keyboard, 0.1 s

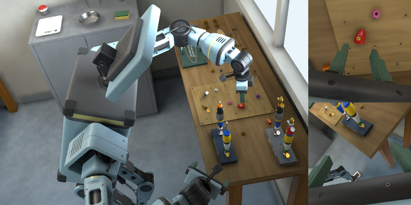R 36 1055 695, 28 60 75, 82 26 -51, 110. L 235 1179 1178, 5 100 1, 23 -2 97, 40. Base. Camera 2126, -11 70 71, 99 15 0

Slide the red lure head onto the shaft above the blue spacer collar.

L> a2 f2 w1 k1 l4
